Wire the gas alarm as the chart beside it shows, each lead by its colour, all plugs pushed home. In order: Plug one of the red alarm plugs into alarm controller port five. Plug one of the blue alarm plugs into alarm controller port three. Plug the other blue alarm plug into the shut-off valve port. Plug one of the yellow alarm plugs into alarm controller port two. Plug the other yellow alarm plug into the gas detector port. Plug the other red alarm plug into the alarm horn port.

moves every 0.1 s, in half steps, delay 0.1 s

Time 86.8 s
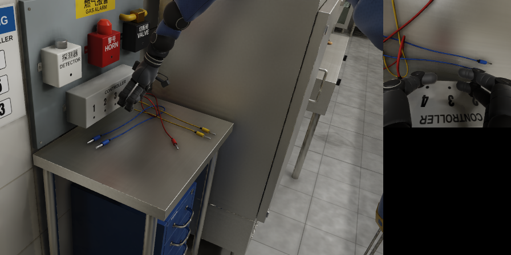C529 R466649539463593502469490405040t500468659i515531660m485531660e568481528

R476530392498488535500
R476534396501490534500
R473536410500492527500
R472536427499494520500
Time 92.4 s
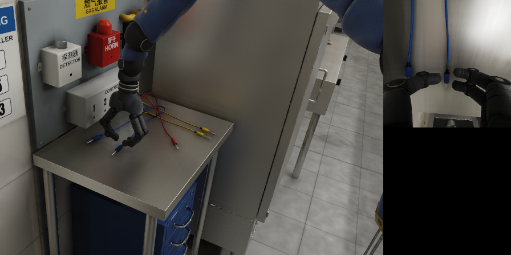C529 R466665508495599488593500464022t500477658i515522660m485522660e541491518

hold
hold
R504496500
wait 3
R503498499t500502500i500499500m500499500
R504504497t500506498i500495498m500495498
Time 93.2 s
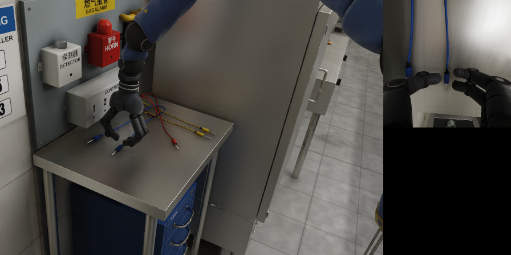C529 R466665508495599488593500464022t500477658i515522660m485522660e541491518

R502508496t500502499i500498499m500498499
R502508496t500500501i500499500m500499500
R503508499t500501500i500498500m500498500
R503508499t500500501i500500501m500500501
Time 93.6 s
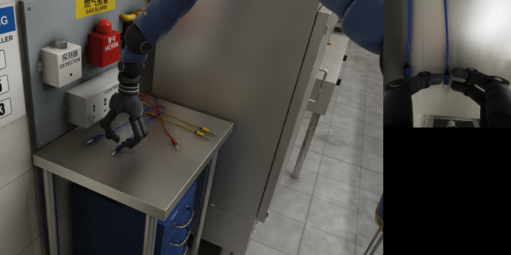C529 R466667508495599488593500464017t500480657i515519659m485519659e540492518

R504506497t500502499i500498500m500498500
R504506497t500500501i500500501m500500501
R503508499
R501508498
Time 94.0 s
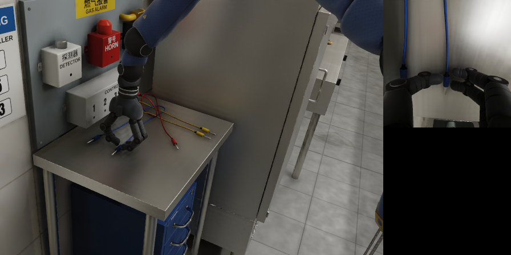C529 R466669507495599488593500464015t500481658i515518660m485518660e539494518

R501508498
R503508499
R503496499
Ri500502502
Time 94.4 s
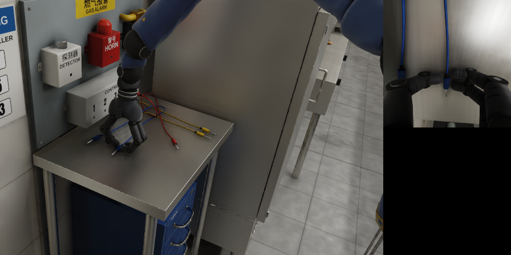C529 R465671507495599489593500464015t500480659i515517658m485518660e538495518

hold
hold
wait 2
R504496500500500500500t500505500i500496501m500495500
R504496497
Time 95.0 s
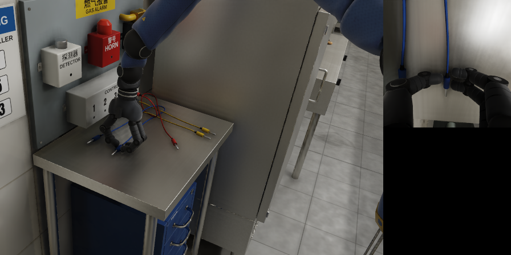C529 R465671507495599488593500464015t500480659i515518659m485518660e539495518

Rt500505500i500496501m500495500
Rt500504500i500495500m500494500
Rt500499500i500495500m500500499
Ri500495500
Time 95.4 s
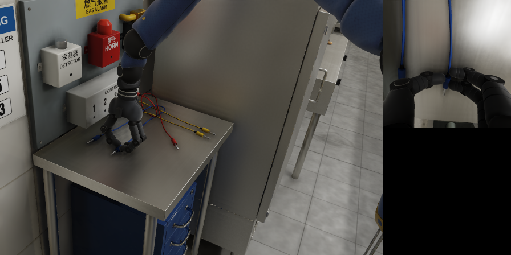C529 R466670507496599489593500464006t500485659i515513660m485513661e539495518

R502494501t500504497i500497498m500496497
R504482502
R504466504500502500500m500495499
R508454515500518500500
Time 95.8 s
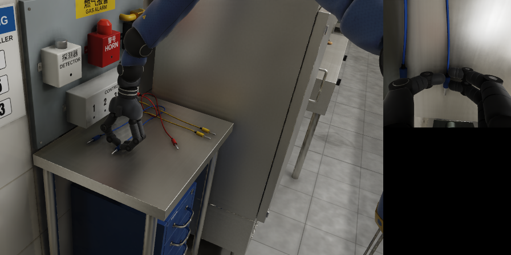C529 R466668507496599488593500464005t500485659i515511660m485514660e539494518

R513450527500536500500i500498499
R516458535500554500500t500505498m500494498
R518470540498568499500
R517476542498572499500t500506497i500497498m500494497
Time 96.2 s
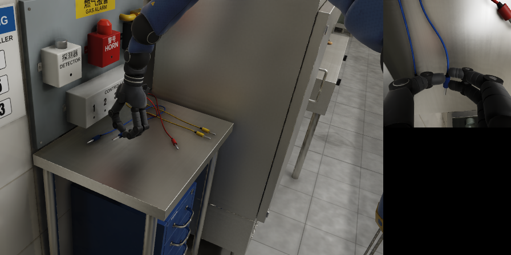C529 R468659514492599491576500436005t500485659i515511660m485513661e546487519

R515478541500572500500
R515478541500574500500t500507496i500495498m500492496
R517478542500574500500
R515480541500572500500t500508495i500495498
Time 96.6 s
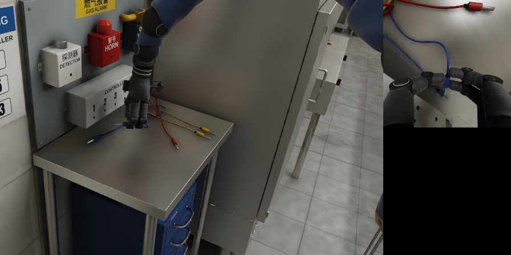C529 R471655523488599496530500404004t500485659i515510659m485513661e555484523

R509480540500572500500
R503482544502566501500t500509494i500495497m500491495
R496484538502554501500
R487488529500532500500t500510494i500494497m500490495e497524510
